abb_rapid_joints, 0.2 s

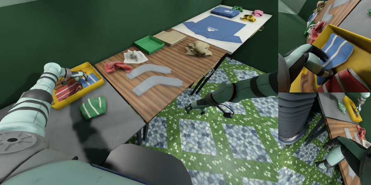R joints 111 52 -144 105 -23 19 88, 423 -209 853, 0 -24 -97, 2 97 -24, 53, tips 13 7 104, 18 72 106, 3 72 105. L joints 39 54 -4 29 112 -78 -59, 521 570 811, 6 0 -100, -83 56 -5, 34, tips 8 -7 104, 18 -55 106, 4 -53 106. Torso joints 265. Base. Head 14 49. Camera 121 21 1382, 56 16 -81, 25 -97 -2
T_ROB_R: MoveAbsJ [111.4,51.9,-144.0,105.2,-22.9,19.4,87.8], vmax, fine, tool0;
T_ROB_R: g_MoveTo 52.8;
T_ROB_R: Set_thumb [12.5,6.6,104.3];
T_ROB_R: Set_index [17.7,71.9,105.5];
T_ROB_R: Set_middle [3.2,72.1,105.1];
T_ROB_L: MoveAbsJ [38.9,53.8,-3.8,28.7,111.8,-78.2,-59.1], vmax, fine, tool0;
T_ROB_L: g_MoveTo 34.4;
T_ROB_L: Set_thumb [7.9,-6.5,103.9];
T_ROB_L: Set_index [18.1,-54.6,105.7];
T_ROB_L: Set_middle [3.9,-52.5,105.6];
Set_torso [265.1];
Set_base [0.0,0.0,0.0];
Set_head [14.3,48.6];

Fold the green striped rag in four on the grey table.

T_ROB_R: g_MoveTo 53.0;
T_ROB_R: Set_thumb [12.6,6.5,104.3];
T_ROB_R: Set_index [17.7,72.4,105.4];
T_ROB_R: Set_middle [3.3,72.3,105.2];
T_ROB_L: MoveAbsJ [37.4,54.6,-3.6,31.8,112.0,-78.5,-56.9], vmax, fine, tool0;
T_ROB_L: g_MoveTo 34.9;
T_ROB_L: Set_thumb [8.0,-6.4,104.7];
T_ROB_L: Set_index [18.2,-54.8,105.9];
T_ROB_L: Set_middle [3.9,-52.6,105.6];
Set_head [14.2,48.6];
